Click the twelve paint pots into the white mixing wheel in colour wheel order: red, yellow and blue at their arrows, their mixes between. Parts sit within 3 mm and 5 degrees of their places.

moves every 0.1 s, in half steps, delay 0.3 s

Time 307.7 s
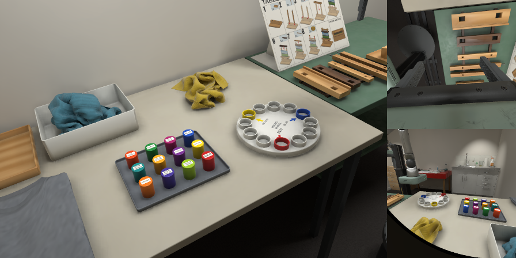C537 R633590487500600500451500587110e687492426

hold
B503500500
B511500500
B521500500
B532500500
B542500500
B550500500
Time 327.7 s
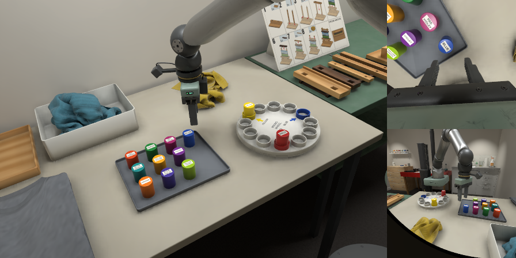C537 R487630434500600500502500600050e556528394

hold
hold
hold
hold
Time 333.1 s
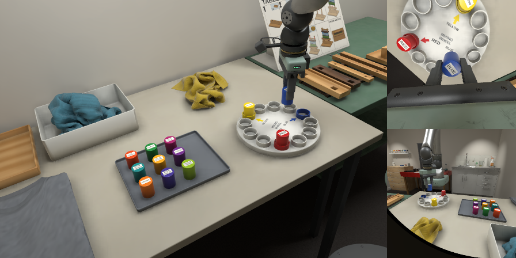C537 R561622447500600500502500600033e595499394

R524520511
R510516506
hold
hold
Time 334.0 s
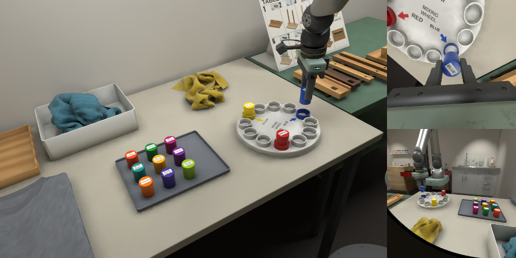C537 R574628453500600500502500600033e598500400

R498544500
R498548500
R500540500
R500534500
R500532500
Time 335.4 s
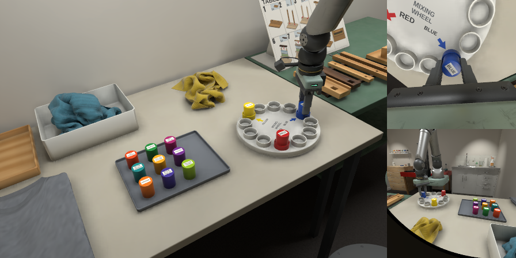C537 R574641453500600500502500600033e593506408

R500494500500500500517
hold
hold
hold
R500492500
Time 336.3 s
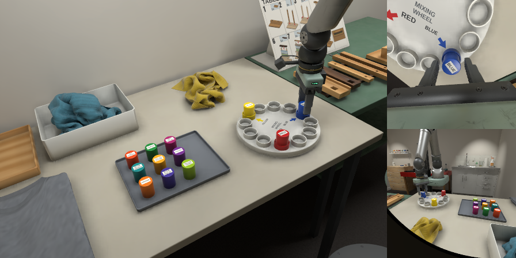C537 R574638453500600500502500600050e594505407

R427470456
R413488450
R409498446
R411500446
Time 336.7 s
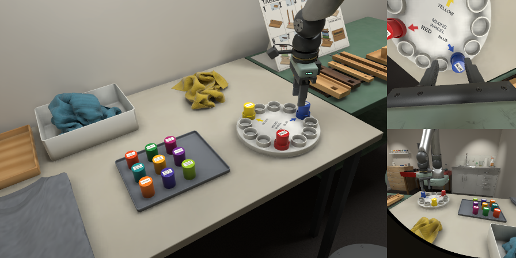C537 R565628448500600500502500600050e595500399

R411500446
R411500446
R411500448
R411500448
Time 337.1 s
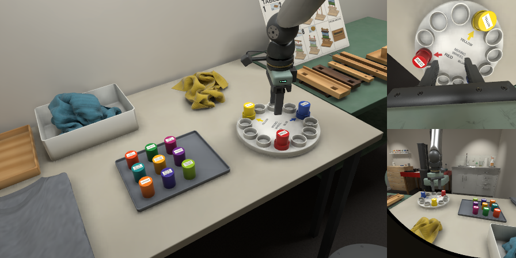C537 R546627436500600500502500600050e588501392

R409500446
R411502446
R411500446
R411500446
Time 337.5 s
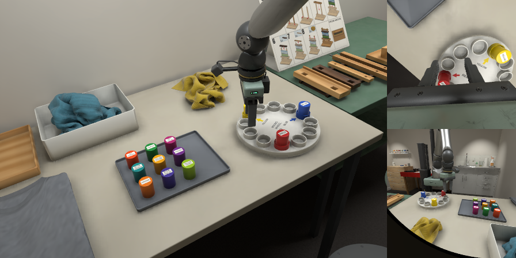C537 R526627425500600500502500600050e579505387

R411500446
R411500448
R411500448
R411500446
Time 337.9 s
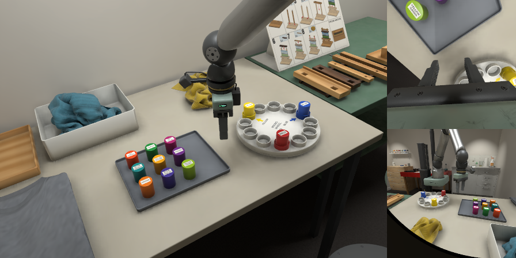C537 R506627413500600500502500600050e570510382

R411500446
R411502446500498502500
R411502448
R413504448
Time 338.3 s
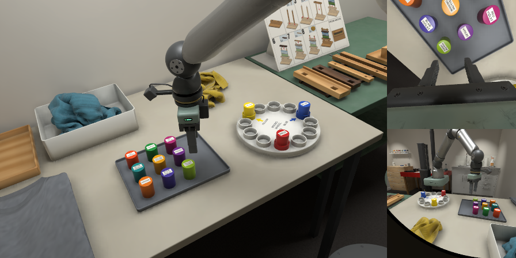C537 R486627401500600500502500600050e559519377

R419510452
R433520458
R451530471
R470530483
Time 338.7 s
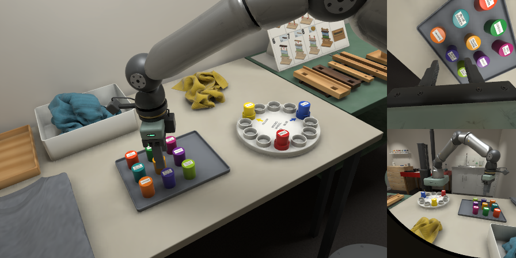C537 R467628390500600500501500600050e549531373

R486524492
R496514498
hold
hold
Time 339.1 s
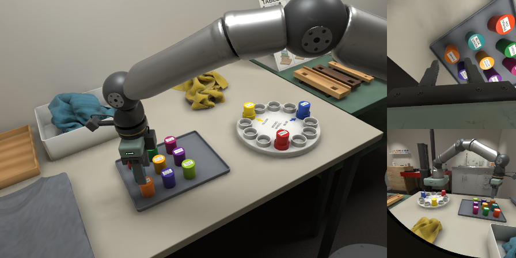C537 R457633384500600500501500600050e542544370

hold
R500516504
R500534504
R500542504
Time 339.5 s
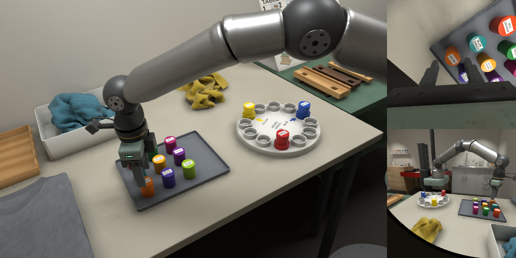C537 R457635384500600500501500600050e541545370

R502538502
R502528500
R500516500
hold
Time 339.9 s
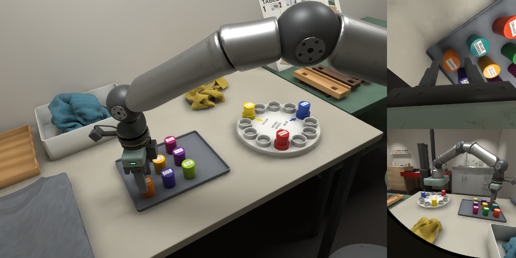C537 R457642385500600500501500600050e540548371

hold
R500500500500500500460
R500500500500500500460
R500500500500500500466
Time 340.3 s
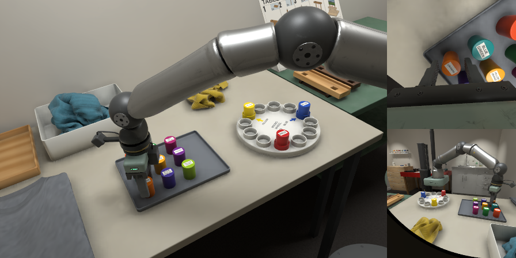C537 R457645385500600500501500600050e539550371

hold
R500498500
R500482500
R500460500
R502434502
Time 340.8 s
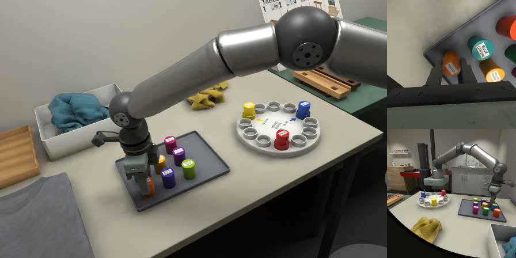C537 R457645385500600500501500600033e539550371

R510418506
R535420521
R559434538
R577460552
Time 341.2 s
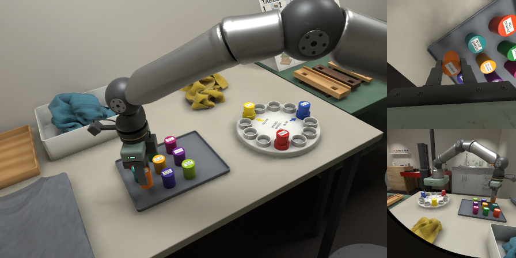C537 R458634385499600500501500600033e541546371

R588482560500502498500
R590494562
R592498560
R592500560
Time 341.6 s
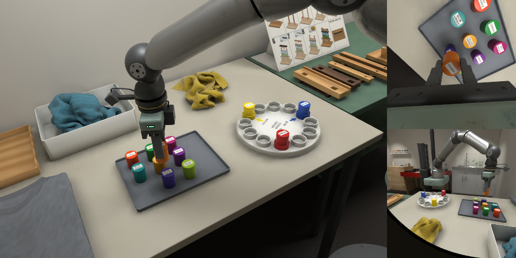C537 R471622394499600500502500600033e551529373

R592500562
R590500562
R590500560
R592498560
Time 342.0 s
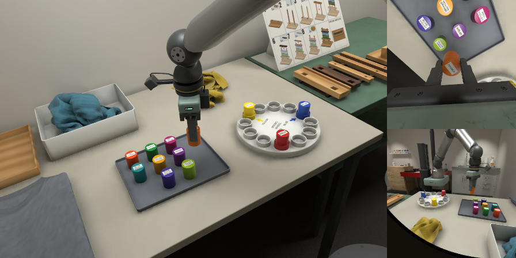C537 R492622407500600500502500600033e562517378

R592498560
R586504558
R577508552
R563514540
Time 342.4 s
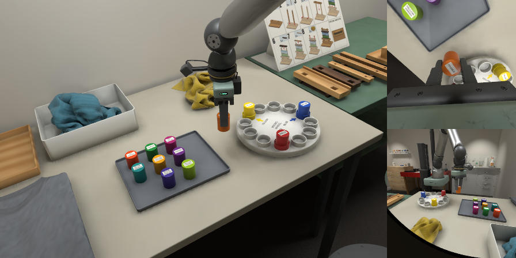C537 R512622421499600500502500600033e572509384

R545520531
R524522517
R510518508
hold
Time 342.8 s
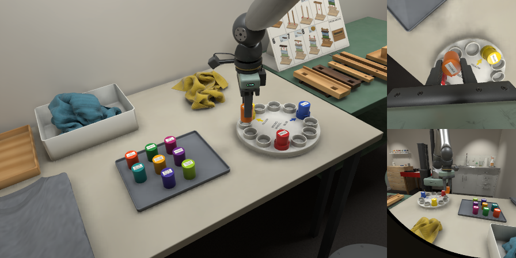C537 R527624431500600500502500600033e580505389

R500502500
hold
hold
R500524498
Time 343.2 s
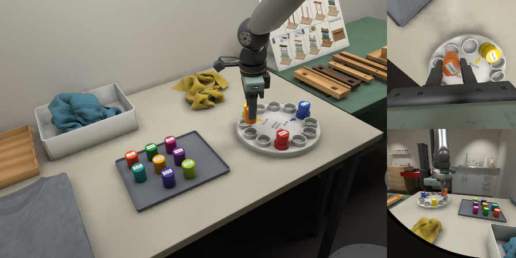C537 R530627433500600500502500600033e579506391

R500548498
R500550500
R500538500
R500534500
R500532500
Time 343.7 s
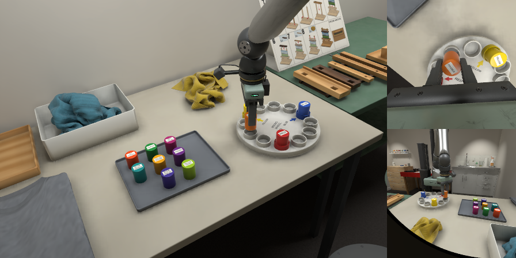C537 R530634432500600500502500600033e577508392

R500528500
R500528500
R500528500
R500526498
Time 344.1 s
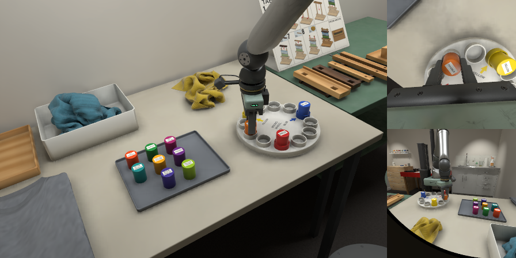C537 R530640432500600500502500600033e573512395

R500512498
R500500498
R500496500
hold
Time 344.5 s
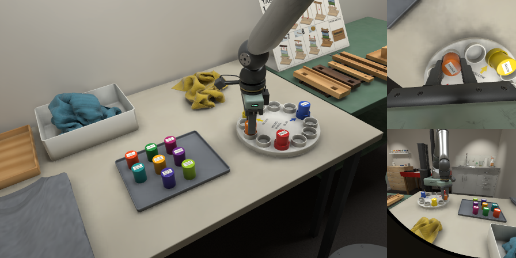C537 R530640432500600500502500600033e573512395

hold
R500496498500500500517
hold
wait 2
R500492502
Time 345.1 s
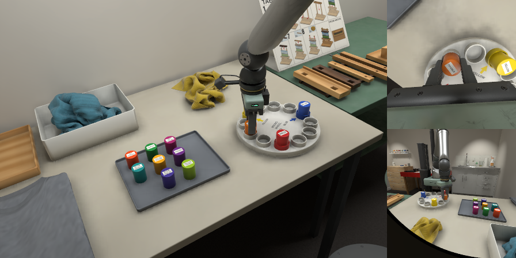C537 R530640432499600500502500600035e573511395

R500474500
R488458498
R468448495
R444454489
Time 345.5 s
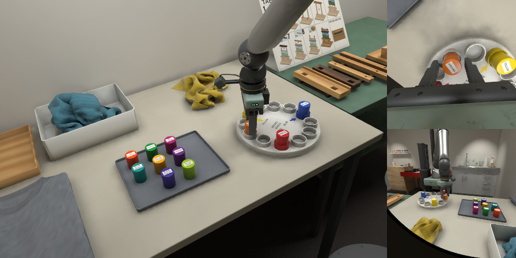C537 R530639432500600500502500600050e574511394

R420470484
R405488480
R401496481
R401500481
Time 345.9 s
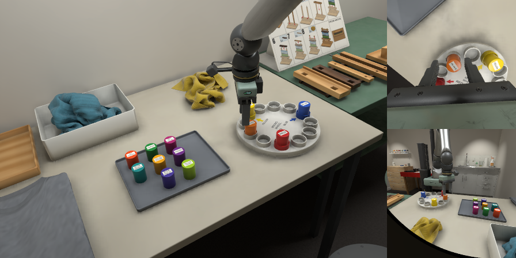C537 R523629431499600500502500600050e575508391

R401502481
R401502481500500500500
R401500481
R399500481
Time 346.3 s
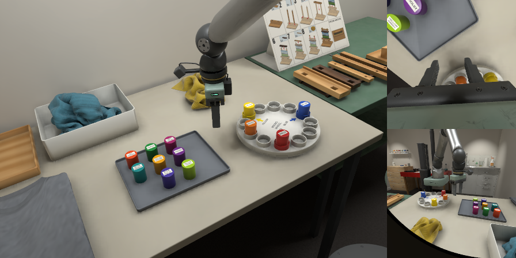C537 R502627427500600500502500600050e565516389

R401502481
R405506480
R410512482
R426522486
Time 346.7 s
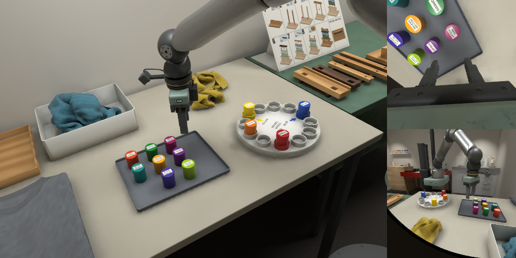C537 R480627423501600500502500600050e553529388

R448532489
R470530495
R486522498
R494512500
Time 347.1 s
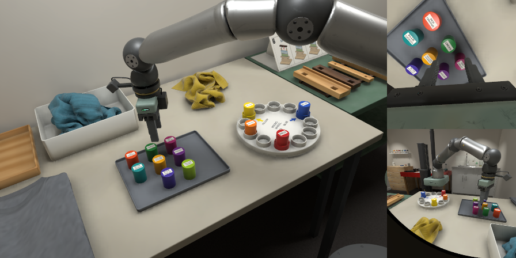C537 R461630419501600500502500600050e542549389

hold
hold
hold
hold
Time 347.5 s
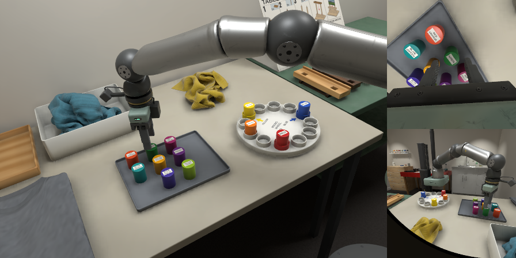C537 R456635418500600500502500600050e540557389

R502516500
R502532500
R500542500
R500538500
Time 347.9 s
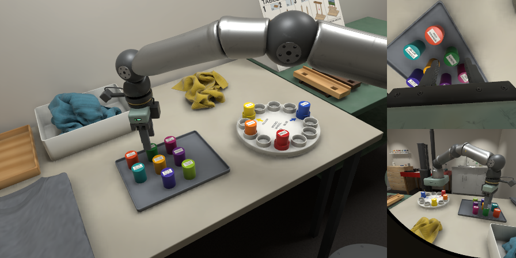C537 R456635418500600500502500600050e540557389

R500528500
R500514500
R500506500
hold
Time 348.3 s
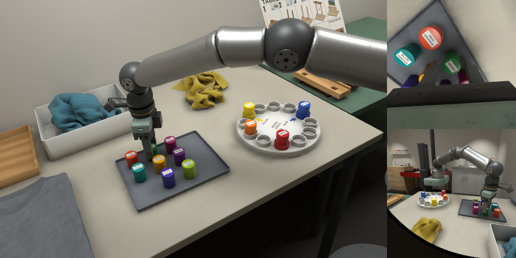C537 R457644418500600500502500600050e539560389

hold
R500498502502500500460
R500498502502500500460
R500500500500500500460
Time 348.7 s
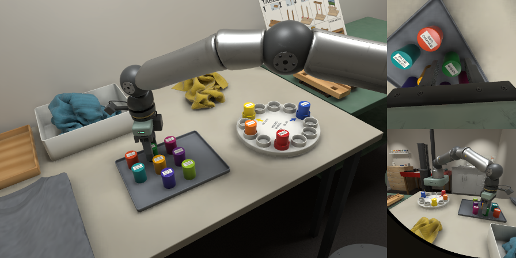C537 R457645418500600500502500600050e539561390

R500500498500500500490
R500498498500500500490
R500482500500500500490
R500460502
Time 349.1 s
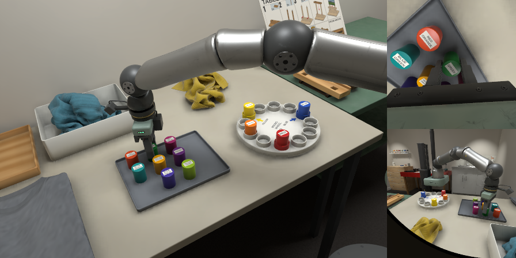C537 R457645419500600501502499600033e539561389

R502434502
R510420504
R534420517
R561434530
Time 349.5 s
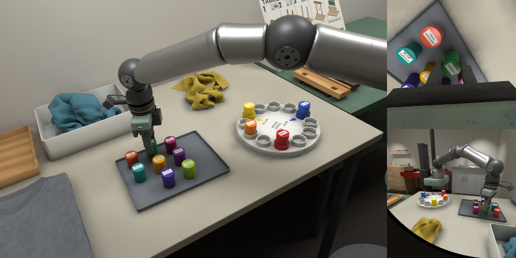C537 R457639419500600501502499600033e539559389

R581458542e548406503
R593482546e550416505
R597494547e550428511
R597498549e548440515
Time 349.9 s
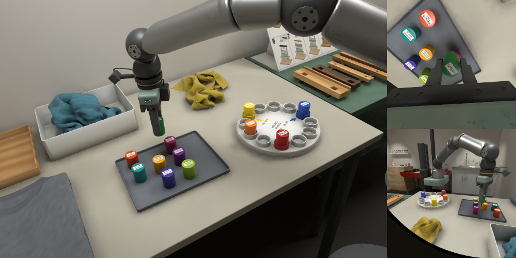C537 R466623423499600501502499600033e545543389

R595500550e546448517
R595500550e546454517
R595498548
R597500547
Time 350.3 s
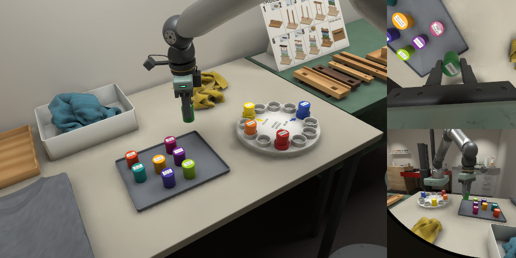C537 R487622434500600501502499600033e557526391

R597500549
R595498550
R595498548
R597500547
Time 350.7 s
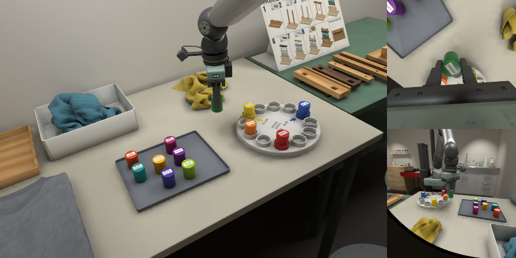C537 R509622444500600501502499600033e567516395

R595500550498500500500
R595500550
R591504546
R583506540
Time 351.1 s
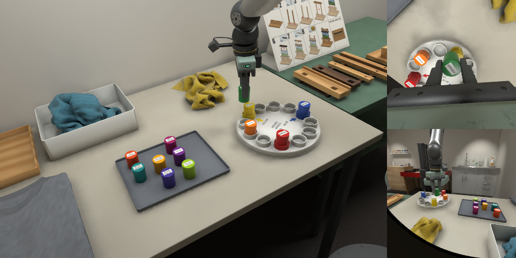C537 R530622455500600501502499600033e577510399

R565514532
R547520525
R526522513
R512518506
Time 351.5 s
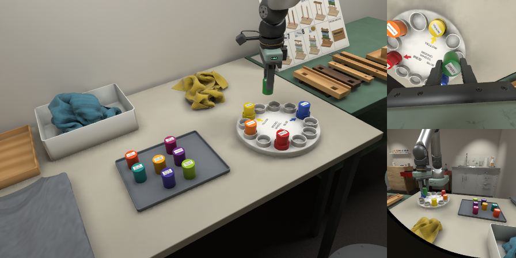C537 R549623464499600500502500600033e586507404

hold
R500502500
hold
hold
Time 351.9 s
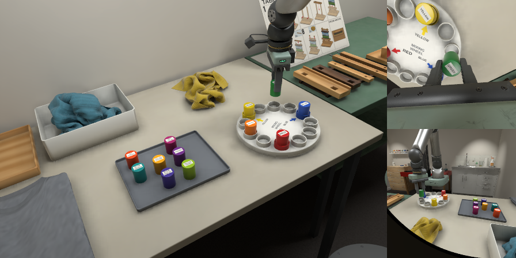C537 R554627467500600500502500600033e587508408

R498524502
R498548502
R498550502
R500538500
R500534500
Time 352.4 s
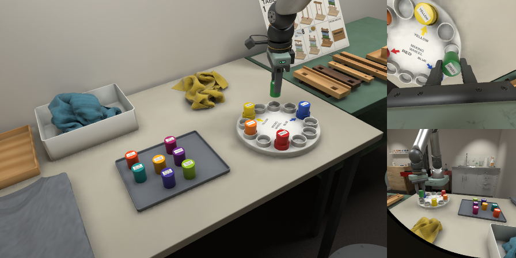C537 R554629467500600500502500600033e586509409

R500532500
R500528500
R500526500
R500528500
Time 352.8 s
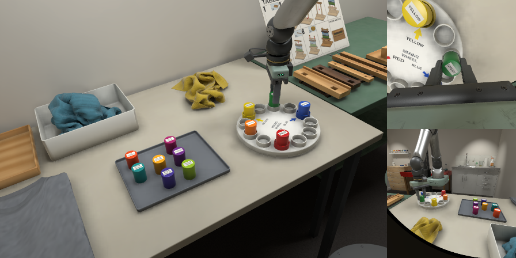C537 R554639467500600500502500600033e583514413

R500524500
R500512500
R500498500
R500496500
